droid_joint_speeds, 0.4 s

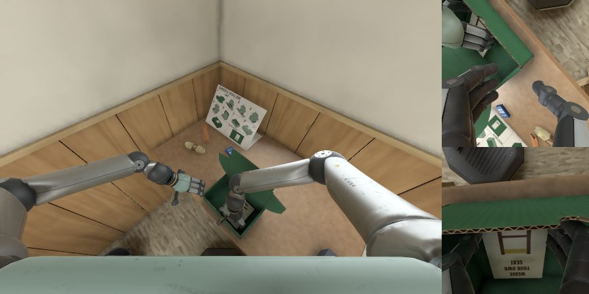R joints 60 16 -115 91 -57 -29 118, 342 -57 806, -1 0 -100, 71 70 -1, 95, tips 0 -59 145, 23 55 147, 0 54 146, -23 54 147. L joints 50 53 -83 107 -46 -10 31, 429 121 935, 6 -50 -86, 15 86 -49, 49, tips 0 35 145, 23 -33 147, 0 -33 147, -23 -33 147. Torso joints 928. Base. Head 0 52. Camera 131 2 1648, 62 0 -79, 0 -100 0

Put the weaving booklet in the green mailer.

[-0.03, -0.02, -0.01, -0.06, 0.04, 0.01, -0.04, 0.36, 0.000, 0.000, 0.000, 0.000, 0.000, 0.000, 0.000, 0.000, 0.000, 0.000, 0.000, 0.000, 0.00, 0.00, 0.00, -0.01, 0.00, 0.00, 0.00, 0.61, 0.000, 0.000, 0.000, 0.000, 0.000, 0.000, 0.000, 0.000, 0.000, 0.000, 0.000, 0.000, 0.000, 0.000, 0.000, 0.000, 0.00, 0.00]
